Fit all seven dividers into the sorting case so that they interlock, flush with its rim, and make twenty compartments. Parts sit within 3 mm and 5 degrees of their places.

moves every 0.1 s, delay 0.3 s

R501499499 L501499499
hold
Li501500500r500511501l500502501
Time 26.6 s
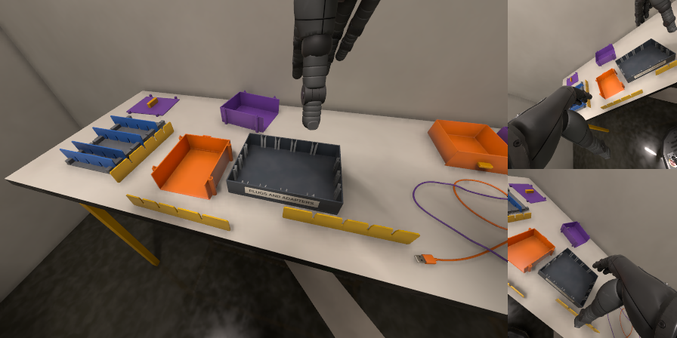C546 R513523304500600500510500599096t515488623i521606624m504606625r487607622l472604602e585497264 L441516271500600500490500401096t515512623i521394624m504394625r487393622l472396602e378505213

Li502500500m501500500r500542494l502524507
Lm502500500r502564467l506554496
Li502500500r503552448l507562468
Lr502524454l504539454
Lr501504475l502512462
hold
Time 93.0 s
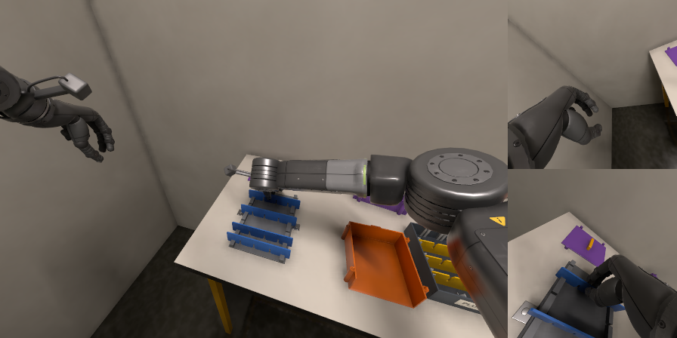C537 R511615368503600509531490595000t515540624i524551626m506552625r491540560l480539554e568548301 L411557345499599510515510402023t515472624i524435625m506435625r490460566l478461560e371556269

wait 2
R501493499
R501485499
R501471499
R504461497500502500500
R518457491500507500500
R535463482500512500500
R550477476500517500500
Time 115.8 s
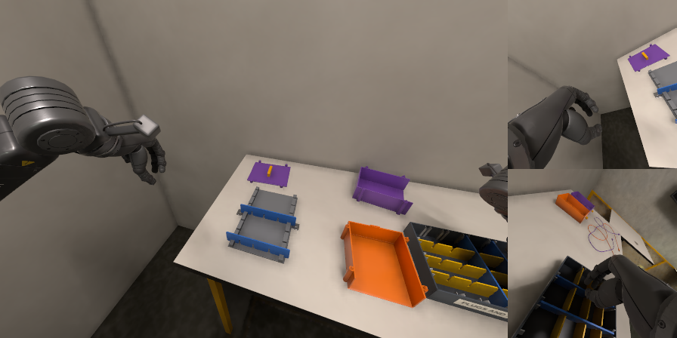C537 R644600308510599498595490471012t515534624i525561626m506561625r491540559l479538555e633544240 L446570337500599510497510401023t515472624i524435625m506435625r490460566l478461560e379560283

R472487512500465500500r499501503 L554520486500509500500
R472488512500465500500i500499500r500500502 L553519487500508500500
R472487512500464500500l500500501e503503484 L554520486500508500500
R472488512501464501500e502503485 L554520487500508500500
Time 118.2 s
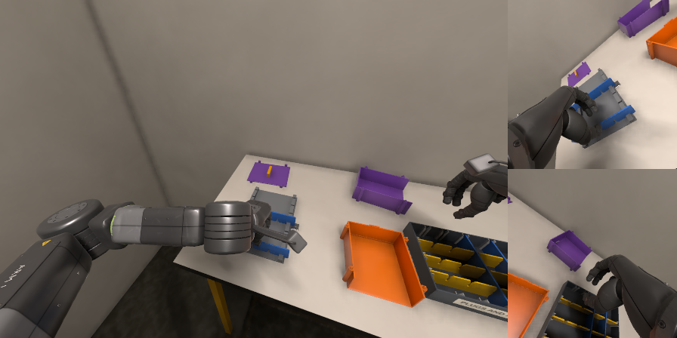C537 R610582324503600509536491593022t515528624i524565625m506565625r490540566l478539560e635547227 L501606324503600509469510405023t515472624i524435625m506435625r490460566l478461560e415578307

L499519499m500504500
L499518499t500497500i500505500m500504500
L499514499t500497500i500505500m500504500
L499508500i500505500m500504500
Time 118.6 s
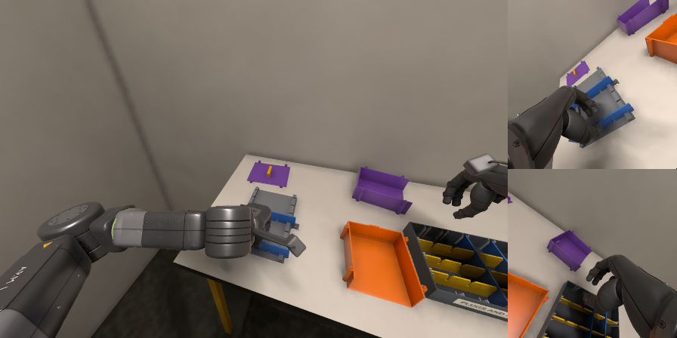C537 R610582324503600509536491593022t515528624i524565625m506565625r490540566l478539560e635547227 L502610324503600509469510405018t515471624i524437625m506437625r490460566l478461560e415579306

Lt500497500i500505500m500505500
L499501499t500497501i500505500m500505500
L499500499t500497501i500505500m500505500
Lt500496500i500504500m500505500
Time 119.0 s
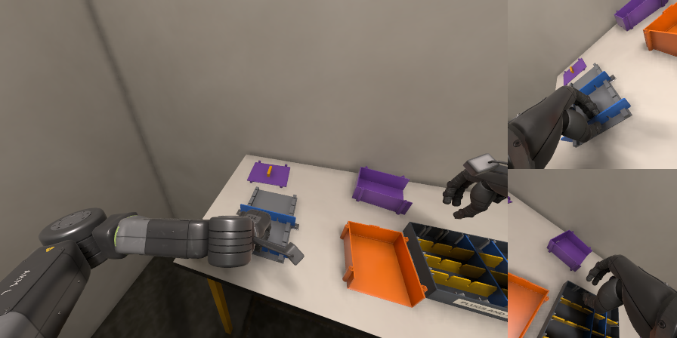C537 R610582324503600509536491593022t515528624i524565625m506565625r490540566l478539560e635547227 L501615324503600509469510405010t515468624i524443625m506442625r490460566l478461560e414582305

Lt499494500
Lt499494500
Lt501486495i498508497m500506497r500500499l501499499
Lt503472487i495515493m499513492r500500497l501499498
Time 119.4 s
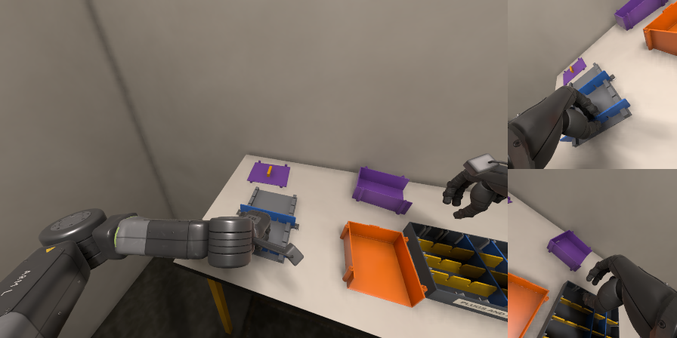C537 R610582324503600509536491593022t515528624i524565625m506565625r490540566l478539560e635547227 L501615324503600509469510405001t516464625i524448626m506448625r490460566l478461560e414583305

Lt505462478i494521489m498519487l501500497
Lt506464479m498518488r500500497l501500497
Lt506463479i498522489m498519488r500500497
Ll500500498
